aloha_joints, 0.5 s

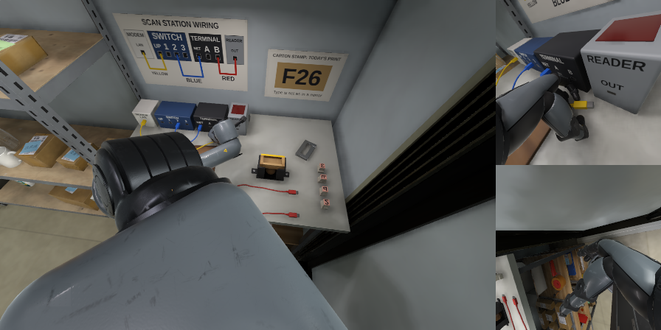R joints -60 32 -11 138 54 -45 83, 226 -169 19, 23 94 -26, 33 -32 -89, 96, tips 17 -13 122, 29 106 123, 6 107 125, -18 107 121. L joints -28 35 7 103 -2 -72 114, 328 601 -1, 29 4 -96, 26 -96 4, 18, tips 18 -23 108, 26 -70 109, 6 -44 75, -13 -41 67. Torso joints 772. Base. Head 56 56. Camera 90 59 655, 31 47 -83, 83 -56 0
[-0.487, 0.603, 0.127, 1.800, -0.035, -1.265, 1.998, 0.18, 0.018, -0.023, 0.108, 0.026, -0.070, 0.109, 0.006, -0.044, 0.075, -0.013, -0.041, 0.067, -1.041, 0.561, -0.190, 2.405, 0.942, -0.790, 1.440, 1.00, 0.017, -0.013, 0.122, 0.029, 0.106, 0.123, 0.006, 0.107, 0.125, -0.018, 0.107, 0.121, 0.772, 0.000, 0.000, 0.000, 0.979, 0.972]

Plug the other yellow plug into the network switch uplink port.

[-0.485, 0.601, 0.123, 1.793, -0.038, -1.259, 2.001, 0.11, 0.017, -0.028, 0.107, 0.025, -0.065, 0.109, 0.006, -0.044, 0.074, -0.013, -0.041, 0.067, -1.040, 0.560, -0.191, 2.405, 0.939, -0.791, 1.442, 1.00, 0.017, -0.013, 0.122, 0.029, 0.106, 0.124, 0.006, 0.107, 0.125, -0.018, 0.107, 0.121, 0.772, 0.000, 0.000, 0.000, 0.978, 0.971]
